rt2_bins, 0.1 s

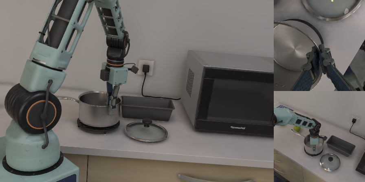R 434 160 101, 1 5 -100, -17 -98 -5, 3. Camera -295 -630 537, 70 64 -31, 69 -72 9

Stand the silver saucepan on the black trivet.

0 128 128 123 126 128 128 187
